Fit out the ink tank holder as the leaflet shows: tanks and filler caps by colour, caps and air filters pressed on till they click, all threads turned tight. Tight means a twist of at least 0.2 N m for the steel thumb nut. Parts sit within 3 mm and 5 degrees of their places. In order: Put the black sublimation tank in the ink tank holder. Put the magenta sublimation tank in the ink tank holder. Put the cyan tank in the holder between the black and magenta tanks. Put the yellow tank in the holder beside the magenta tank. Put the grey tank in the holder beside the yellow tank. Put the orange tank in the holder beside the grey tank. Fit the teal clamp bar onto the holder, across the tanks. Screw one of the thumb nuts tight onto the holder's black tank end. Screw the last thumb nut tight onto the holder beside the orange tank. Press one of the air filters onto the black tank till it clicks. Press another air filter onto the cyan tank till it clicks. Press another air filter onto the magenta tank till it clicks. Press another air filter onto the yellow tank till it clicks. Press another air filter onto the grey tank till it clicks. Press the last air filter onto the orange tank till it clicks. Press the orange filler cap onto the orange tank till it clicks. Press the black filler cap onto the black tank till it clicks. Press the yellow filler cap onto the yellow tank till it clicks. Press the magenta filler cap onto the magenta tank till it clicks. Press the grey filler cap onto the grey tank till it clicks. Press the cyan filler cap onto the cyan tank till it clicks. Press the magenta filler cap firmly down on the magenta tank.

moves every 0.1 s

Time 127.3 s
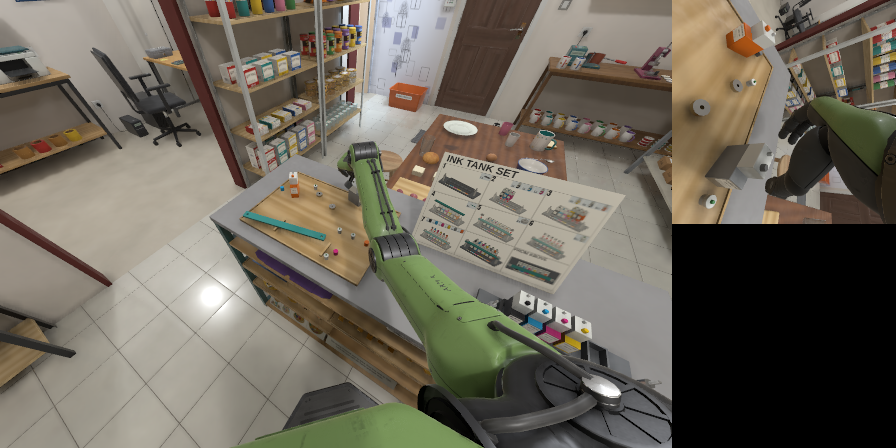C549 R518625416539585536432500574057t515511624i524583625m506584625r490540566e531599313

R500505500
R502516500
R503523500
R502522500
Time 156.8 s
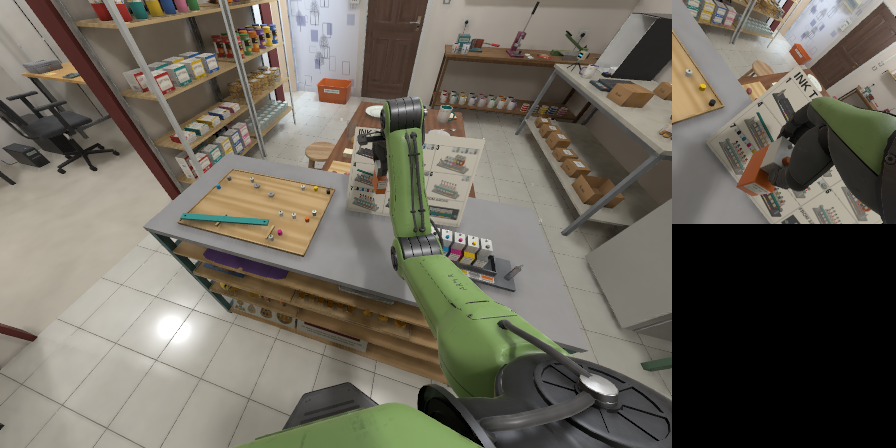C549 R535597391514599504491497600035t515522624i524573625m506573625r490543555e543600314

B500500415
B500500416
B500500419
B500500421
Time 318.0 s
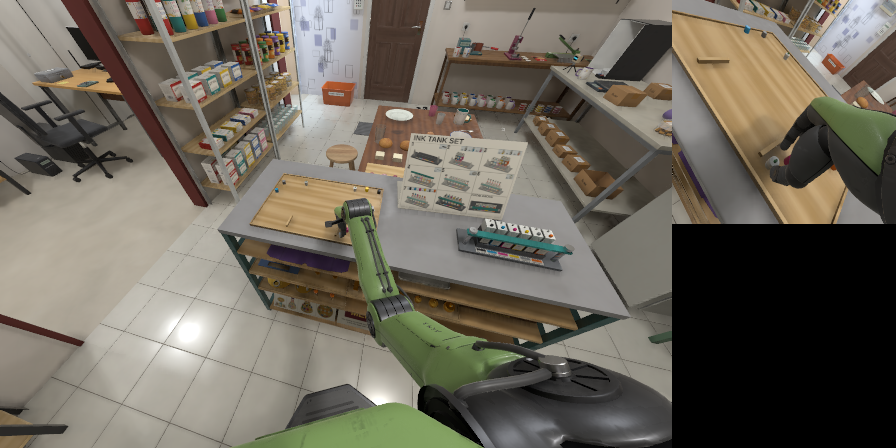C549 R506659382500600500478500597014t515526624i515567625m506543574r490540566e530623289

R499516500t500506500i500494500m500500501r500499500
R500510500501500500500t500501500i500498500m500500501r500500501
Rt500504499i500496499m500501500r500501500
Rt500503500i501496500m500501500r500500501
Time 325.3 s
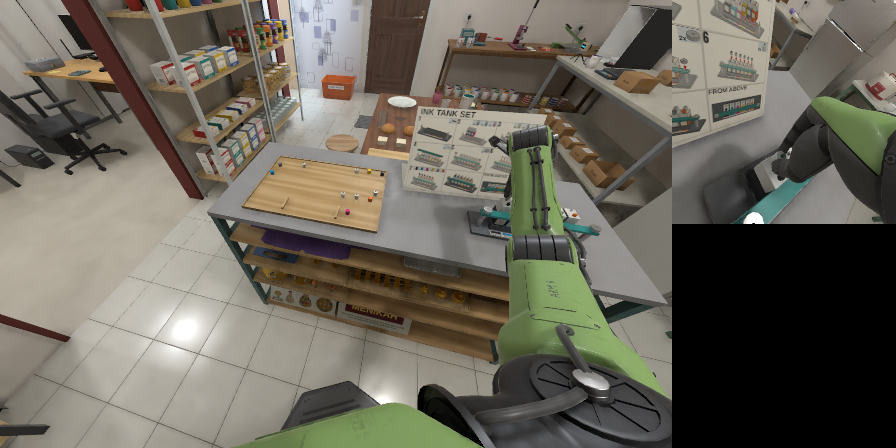C549 R637614380503600501594497533003t516535624i516560625m507545563r490543556e592586302

R499504500
hold
R500501500
hold
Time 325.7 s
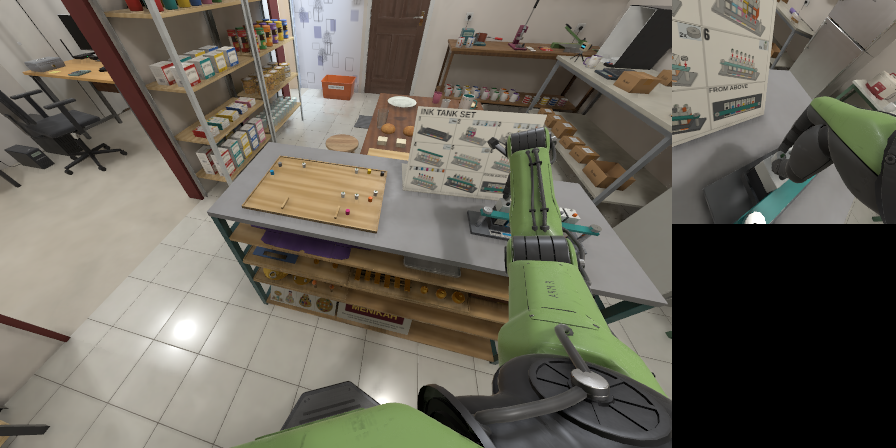C549 R636615380503600501594497533003t516534624i516560625m507545563r490543556e592587302

hold
R499502500t501513495i502487495
R499505500501500499500t502521492i504479491m500500501
R499508500t502525490i504475489
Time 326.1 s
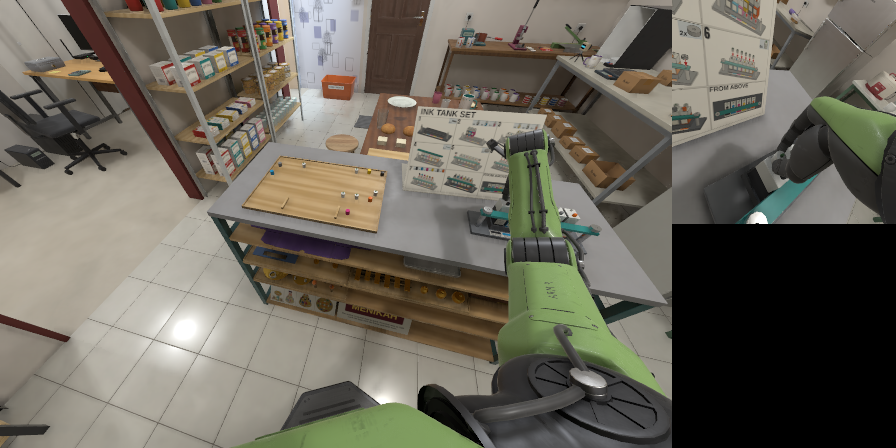C549 R636616380504600501594496533002t516535624i518559625m507545563r490543556e592587302

R499508499500500499500t503528488i503473487m499500500
R499511500500499499500t506528487i500473486m500500499
R500513500t509527488
Rt511527488i504474487
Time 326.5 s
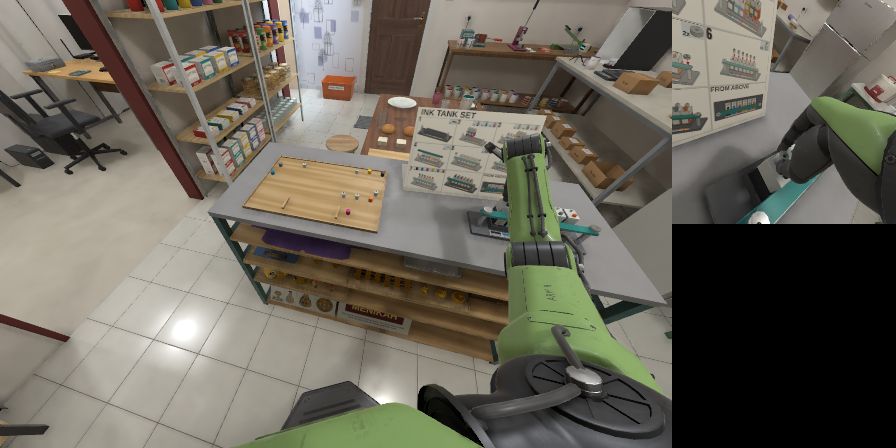C548 R637617381506600503594493533000t511536623i518559625m507545563r490543556e593589301

R501511499
R501507500
R501502499t511526489i505474489
R501498499
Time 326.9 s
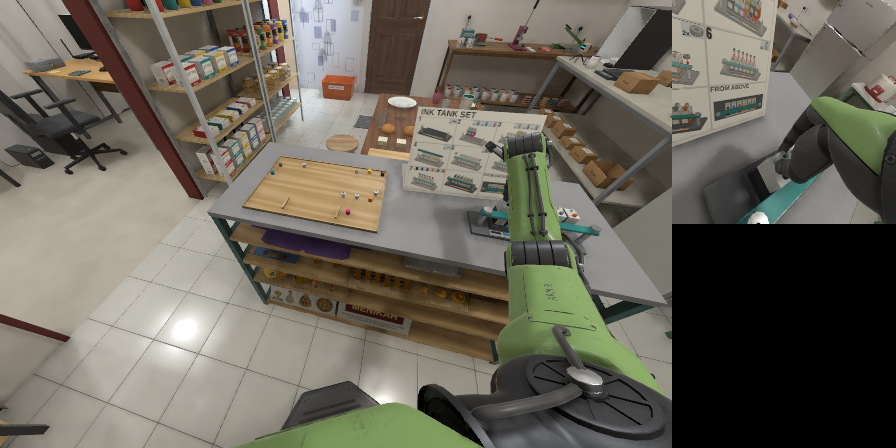C549 R636616380505600502594494534001t512536623i516559625m507545563r490543556e592589301

R500494499
R500494499t509525489i504476489
Rt508523490i504478490
Rt507522491i503479491
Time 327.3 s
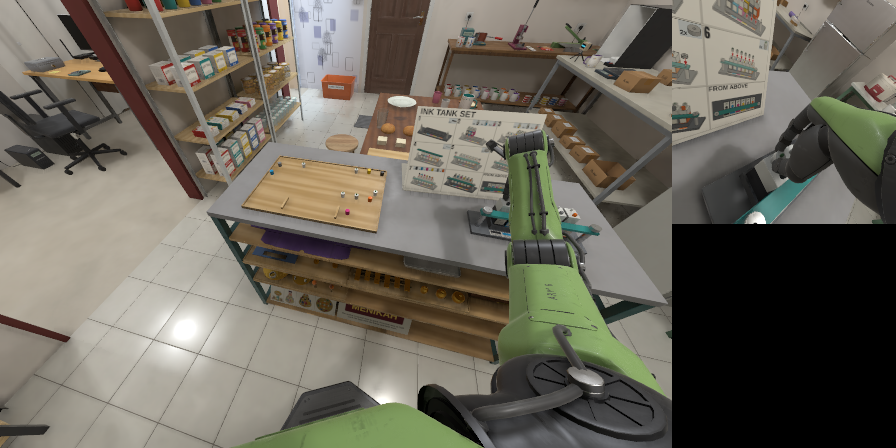C549 R636616380505600501594495533001t516535624i521559625m507545563r490543556e592588301

Rt506521491
R499496501t504516494i497484493
R499498500t502506499i502493498
R499500499t501500500i506500500
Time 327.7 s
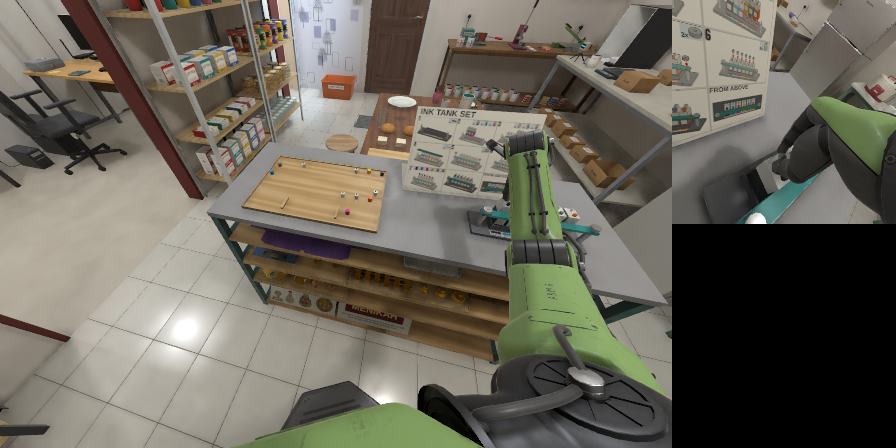C549 R636615380505600502594495534003t516534624i518559625m507545563r490543556e592588301

R499500499t501499500i506502500
R500500499t500498499i503503500
Rt500496499i502504500
R500498499t500496500i499503500m500499502r500499502
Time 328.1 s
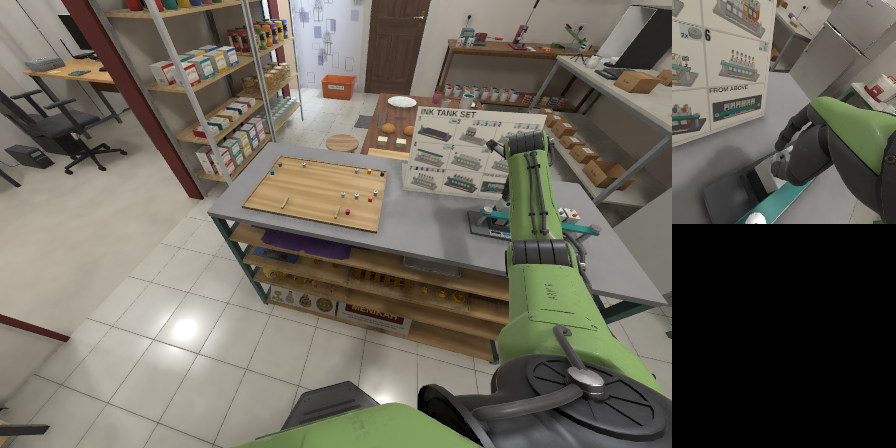C549 R636615380505600502594494533008t516531623i523562625m507545563r490543556e592588301

R500486499i497503500m500499506r500498505
R497474501500498500500t499493501i496506501r500498506
R480472508498493502500i495506500m499500506r500499506
R461479515496488505500i496505500m499500506r500499505
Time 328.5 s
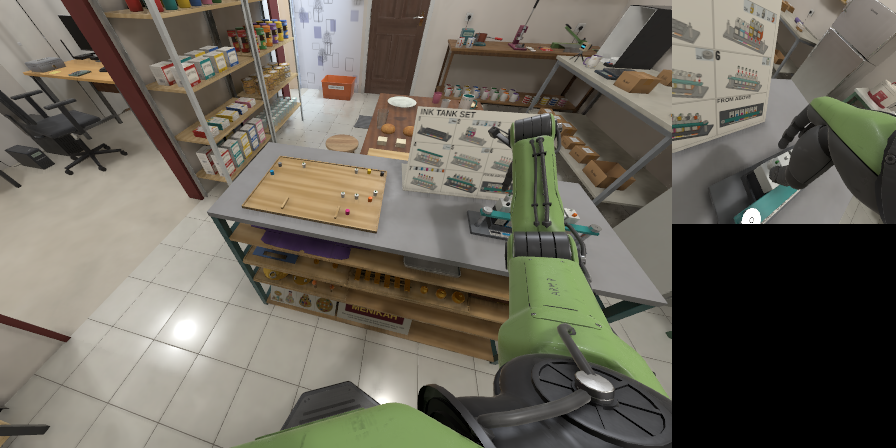C549 R631606382503600501592497540017t515524624i518569626m506544570r490541563e591585303

R447489520495484506500i497502500
R441498522494482505500i498501500m500500503r500500502
R438504521494481505500
R438507521495481505500
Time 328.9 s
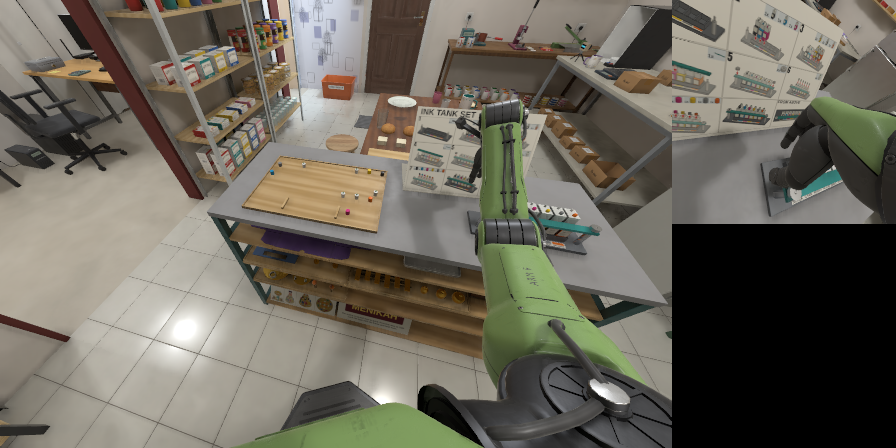C549 R606605390496600492578508562019t515523625i515570626m506543574r490540566e580585311

R437509520496481504500
R437511519497481503500
R436511518498481503500
R437511517498481503500
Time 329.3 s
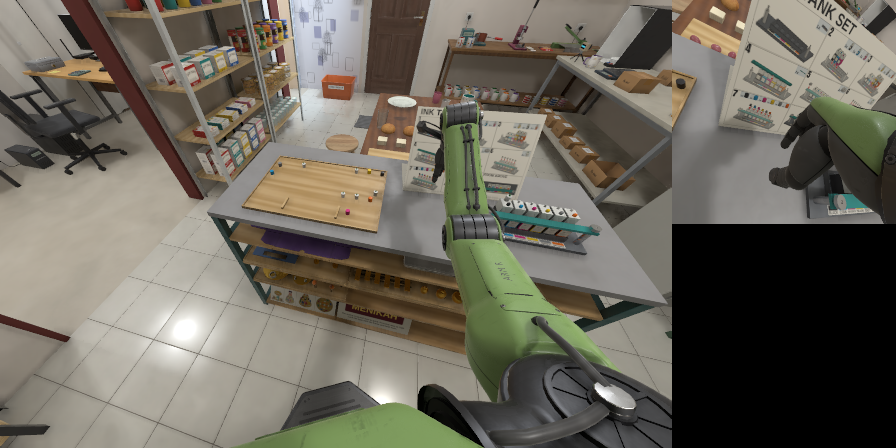C549 R583610397495599487560514579019t515523625i515570626m506543574r490540566e567587316

R436512517499481503500
R436512516500481502500
R435512514502481502500
R435512513503481502500
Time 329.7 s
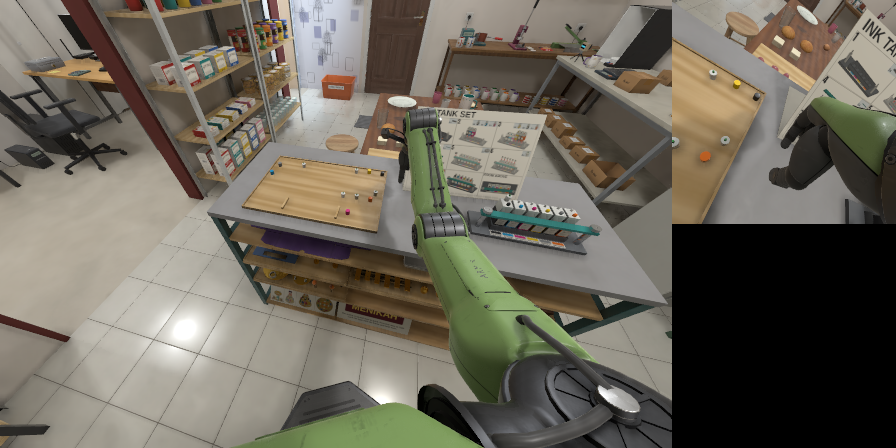C549 R553615404496599486532515593019t515523625i515570626m506543574r490540566e553589319

R435513512503481501500
R435512511504481501500
R435513509506482501500
R435513508507482501500
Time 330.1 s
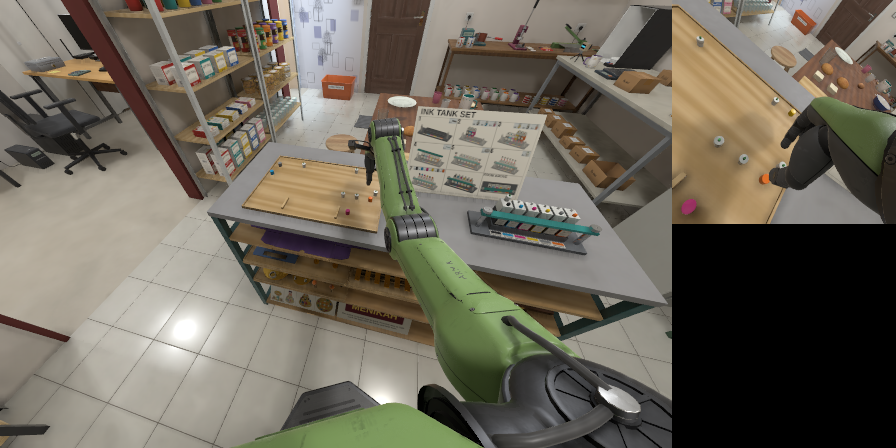C549 R527621408498600491505509599019t515523625i515570626m506543574r490540566e539590319

R439514507508481500500
R446516507508483499500
R466522504505489499500
R487525501502496500500
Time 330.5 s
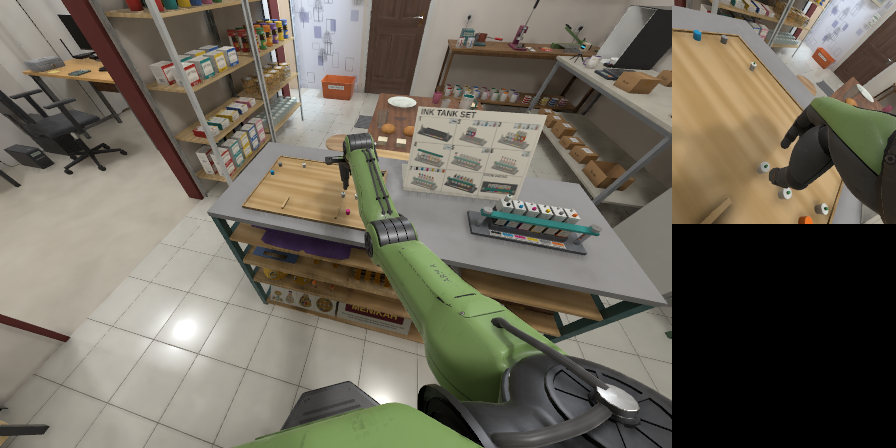C549 R509629411500600500485500599019t515523625i515570626m506543574r490540566e529592317

R499518500
hold
hold
R499499499
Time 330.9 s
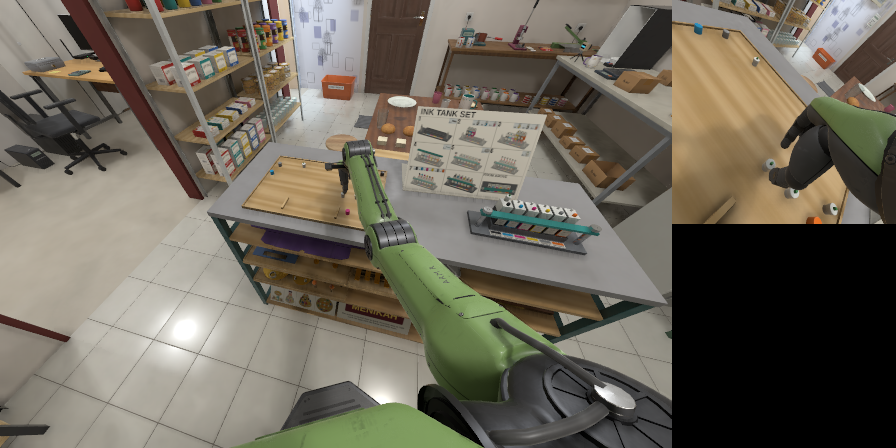C549 R508632411500600500485500599019t515523625i515570626m506543574r490540566e529593317

hold
hold
R500508500t500501500i500499500
R500515500t500506499i500495499m500500499r500500499
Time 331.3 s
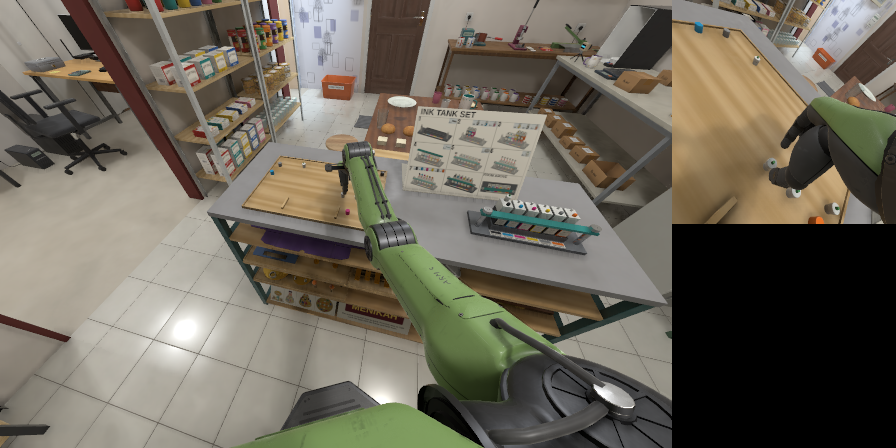C549 R508634411500600500485500599018t515524625i515570626m506543574r490540566e529593316

R500519500t500504500i500496500m500500501r500500501
R500516500t500511500i500489500r500500501
R500510500t500503500i500495500
Rt500506499i500495499m500500499r500500498
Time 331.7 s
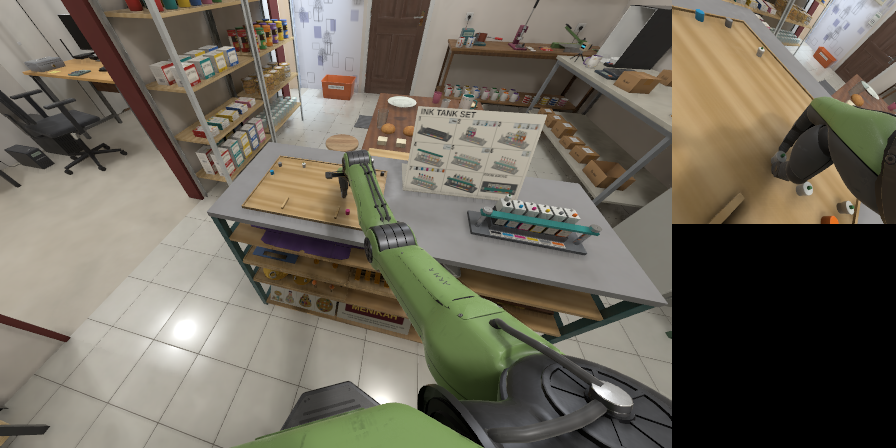C549 R508639411500600500485500599006t515532624i515561625m506543574r490540567e529594316

Rt500502500i500496500m500501500r500500499
Rt500503500
Rt500501499i500498499
R500498500t501505498i501496498m500500497r500500498
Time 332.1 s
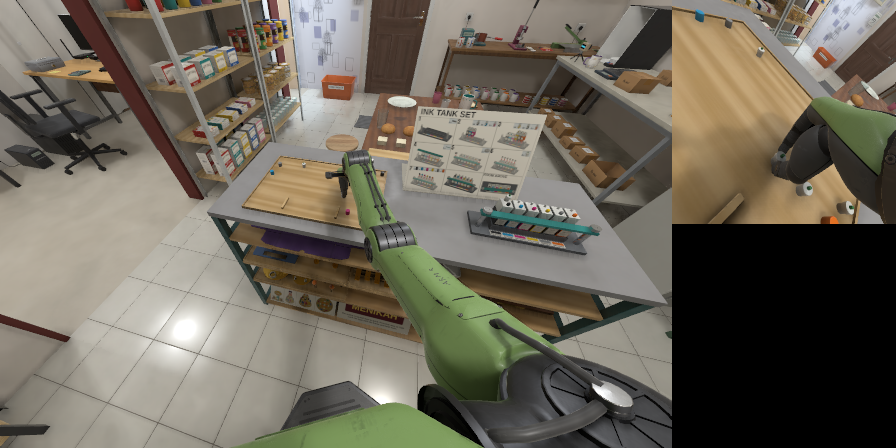C549 R508639411500600500485500599005t515532624i516560625m506544574r490540565e529594316

R500486500r500500497
R500474500t501507499i501494499m500500497
R500478500m500500497r500500497
Rt500506499m500500497r500500497
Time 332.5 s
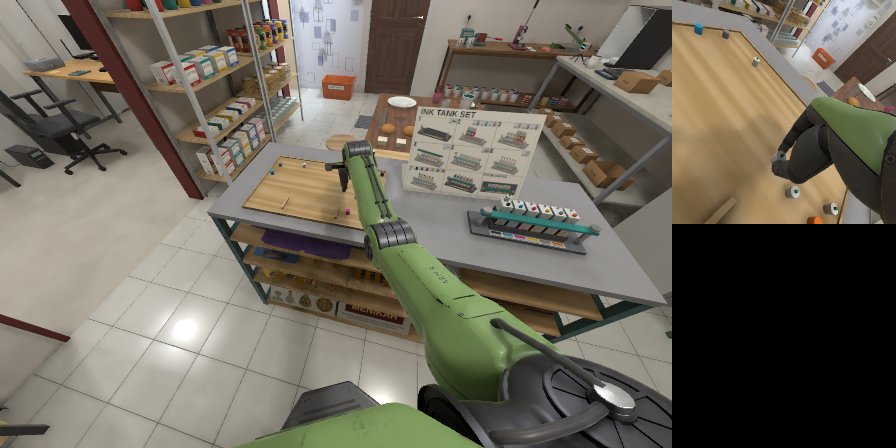C549 R508632411500600500485500599004t515533624i516560626m506544570r490540562e529593317

Ri501494498m500500497
Rm500500497r500501498
R503498500500501500500
R519489499497506501500
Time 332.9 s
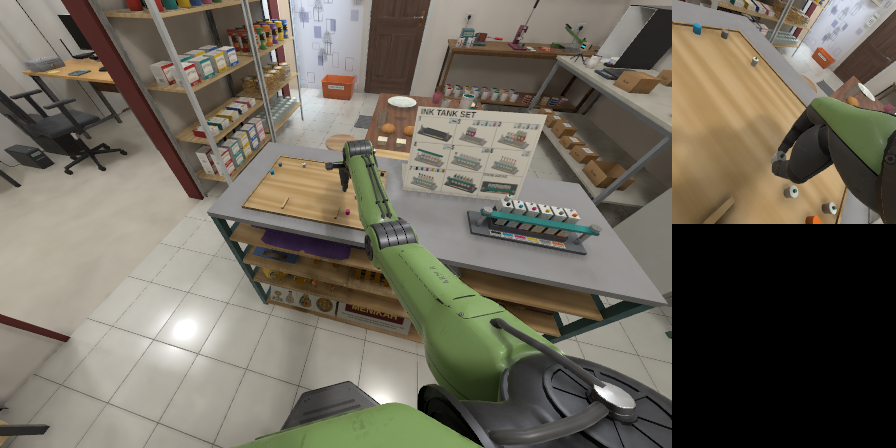C549 R509631411500600499486500599004t515533624i516560625m506544567r490541559e529593317

R539481498495512501500
R554478497494516500500
R559481494493517500500m500500499r500501499
R562483493494518499500
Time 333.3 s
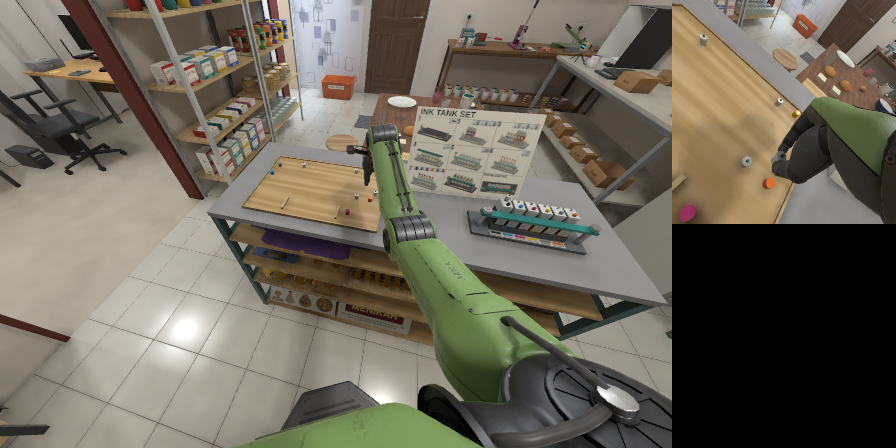C549 R532623409498600491510509599004t515533624i516560625m506544566r490542559e538591319

R562485492495517499500
R563486490496517499500
R564486489497517499500
R564487488497517498500
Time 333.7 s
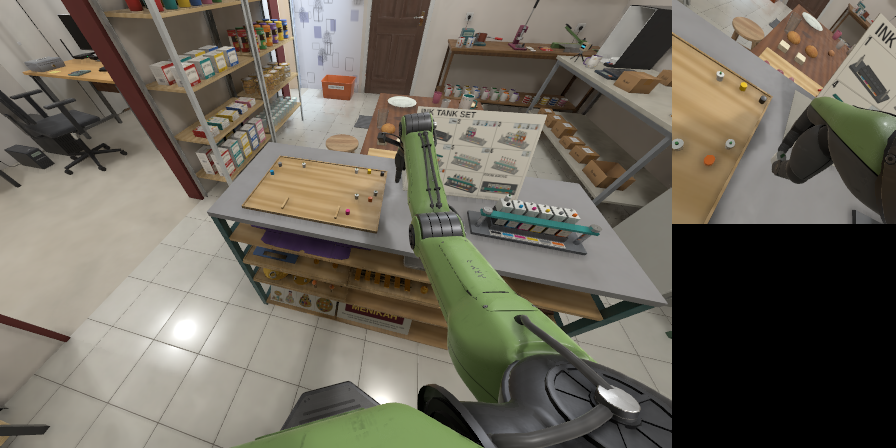C549 R558617405497599486535514593004t515533624i516560625m506544566r490542558e551589319

R563486487498518498500
R562486485499518498500
R562487484500518498500
R562488483501518498500
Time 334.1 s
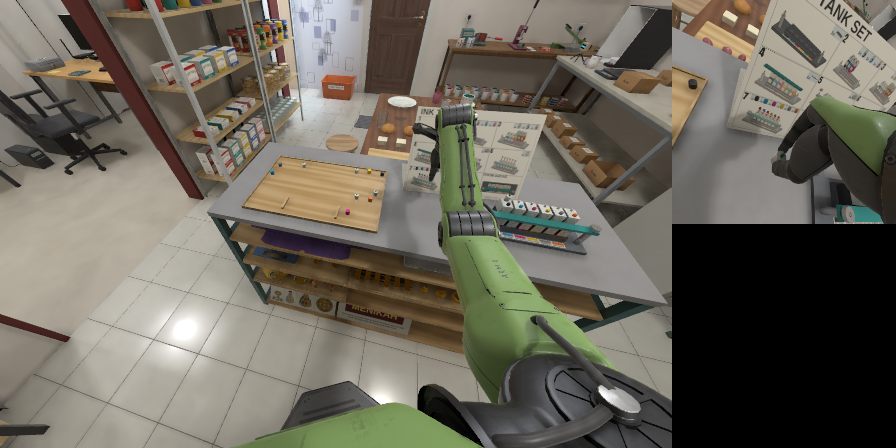C549 R584611399495599487558514580004t515533624i516560625m506544566r490542558e565586317

R561488482501517497500
R561489481502517497500
R561489480503518497500
R561490478504518496500
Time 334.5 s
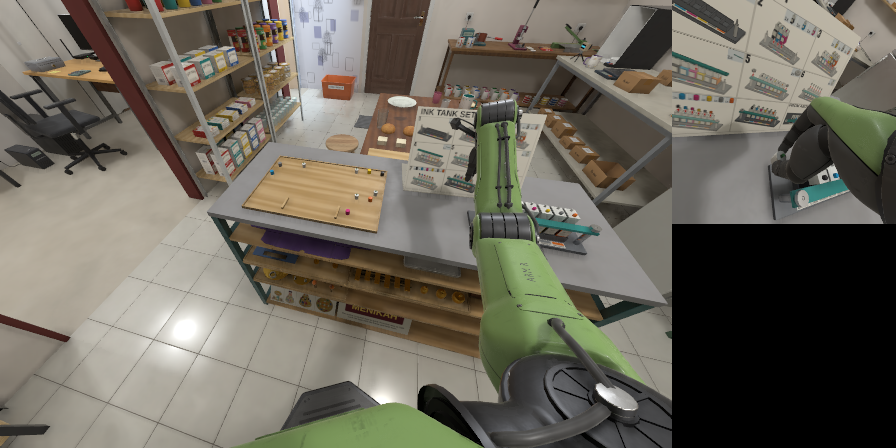C549 R610606392496600491577509563004t515533624i516560625m506544566r490542558e578583313

R560491477504518496500
R560494476504518496500t501506498
R559498476505518495500
R555503477506517494500
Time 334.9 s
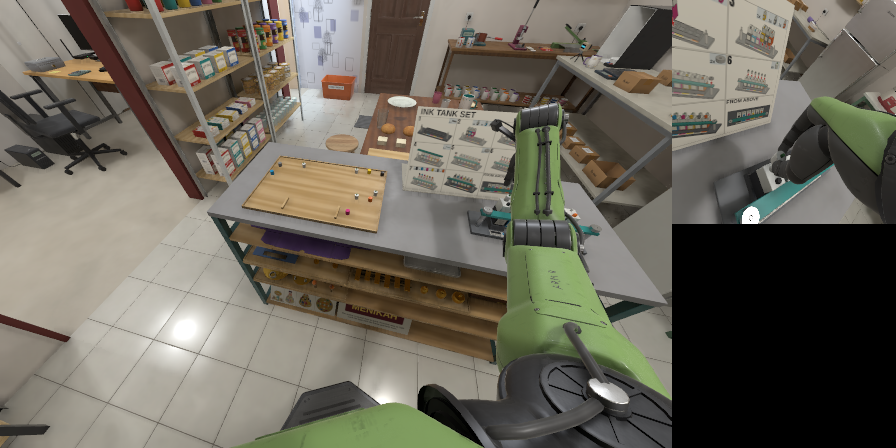C549 R635604382501600499591499541004t515533624i516559625m506544566r490542558e590581307

R548508479506515495500
R529517487503510497500
R510523495501504498500
R499517500
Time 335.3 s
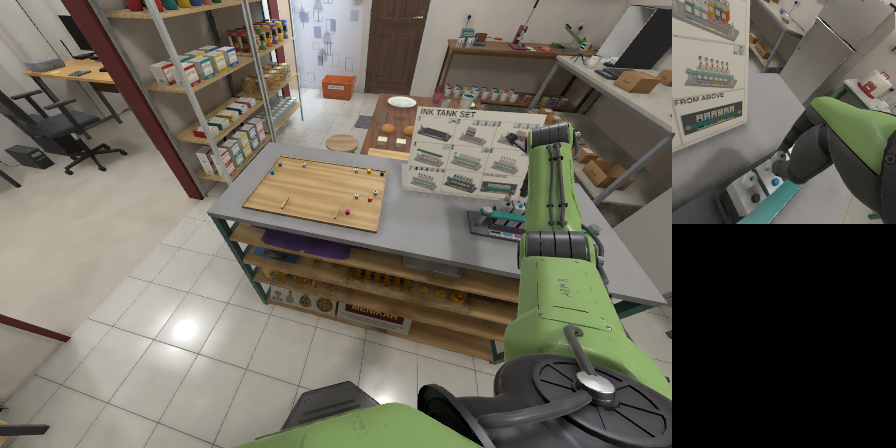C549 R646612378505600502596494529004t515533624i516559625m506544566r490542558e595583302

R498506500
hold
hold
hold
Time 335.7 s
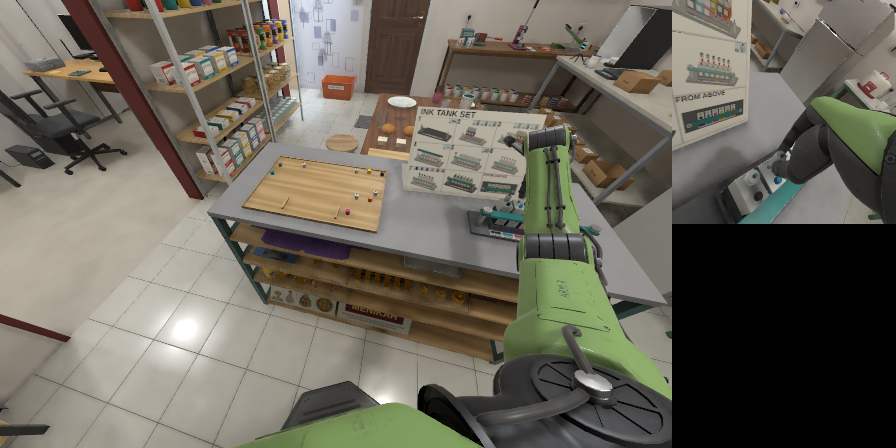C549 R646612378506600502595494529004t515533624i516559625m506544566r490542558e595584301

R498503500t502508498i501493498
R497505499499501501500t502511497i501490497m500500498r500500499
R498504499r500500498
Ri501489496m500500498r500501498
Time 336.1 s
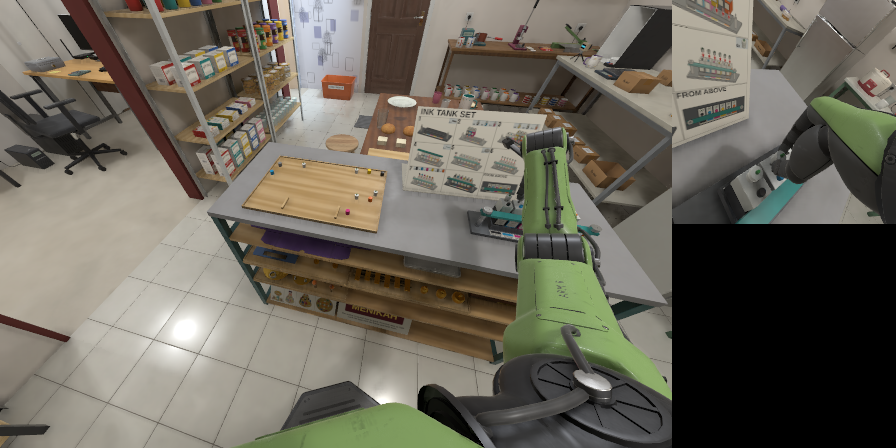C549 R645614377505600501596495528003t516534624i516559625m507545564r490542557e595584301

R500502500
R499503500
R499504500
R500503500
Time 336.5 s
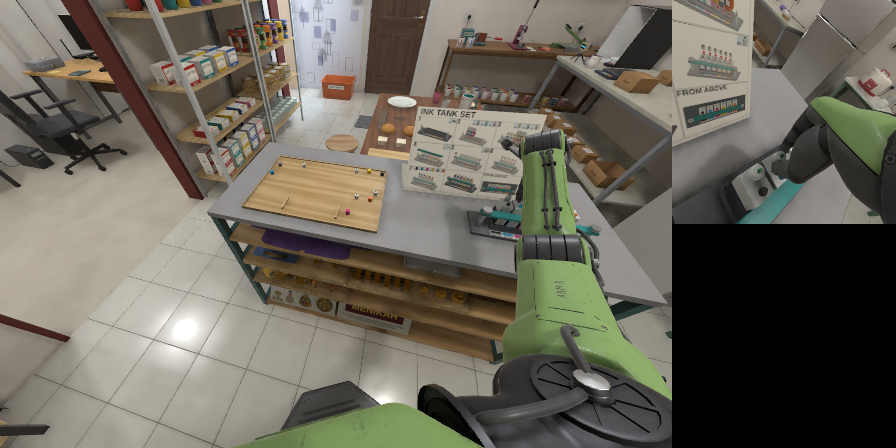C549 R645615377505600501596495528003t516534624i516559625m507545564r490543556e594584301

R500502500
hold
hold
hold
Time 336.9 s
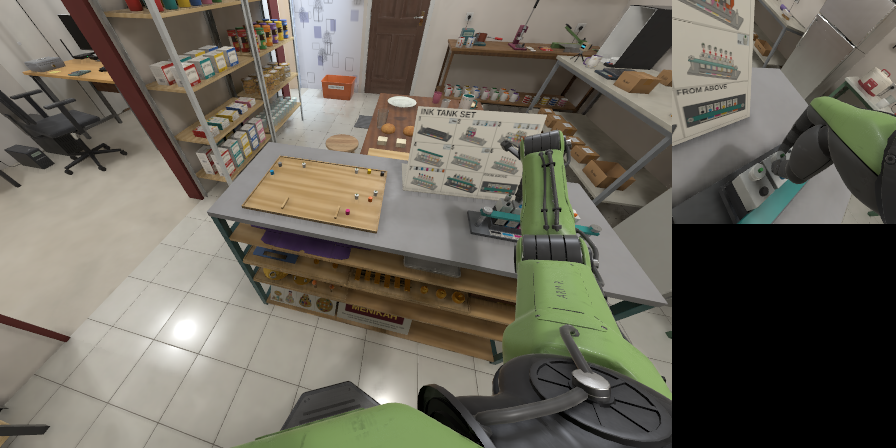C549 R645615377505600501596495528003t516534624i516559625m507545564r490543556e594585301

R499503500t502519493i503483493
R499506500t503528488i505473487r500499501
R500507500500501500500t503530487i505472486
R500508500r499500500
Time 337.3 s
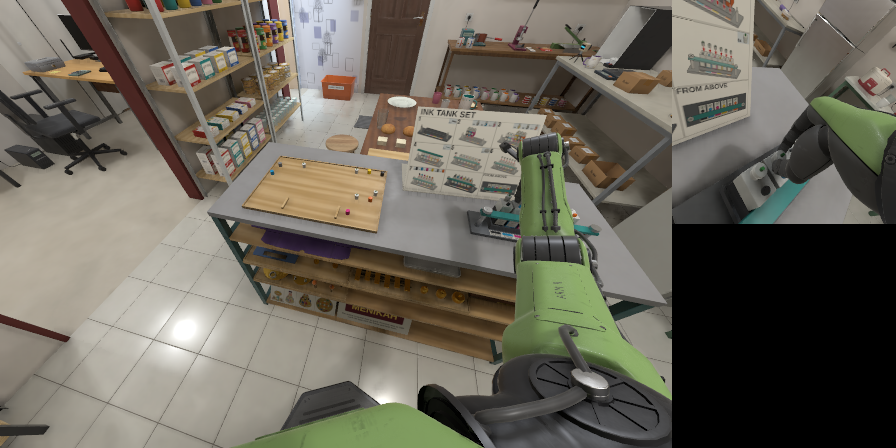C549 R645616378505600502596495528002t516535624i517559625m507544564r490542557e595585301

R500511500i505472486
R500513500499501501500m500501499r500501499
R501513500
Rt505527488
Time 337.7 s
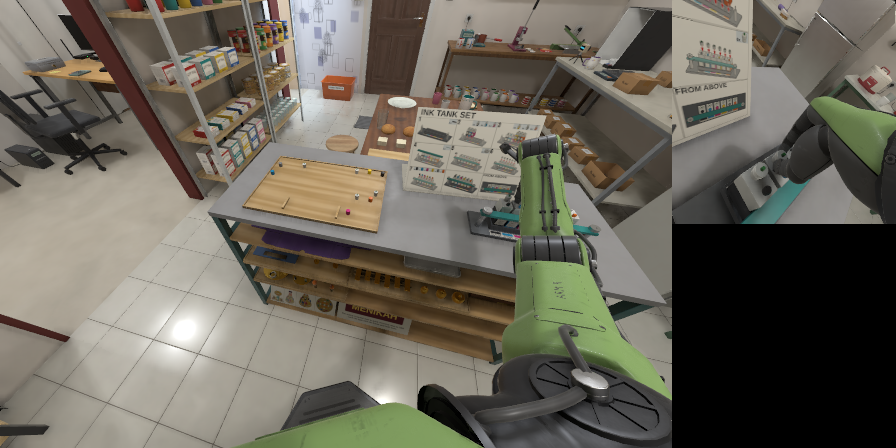C548 R646617378505600503596495527002t515535624i516559625m507545563r490544556e595585302

R500507500i505473487
R500503500
R500498500
R500495500499499500500
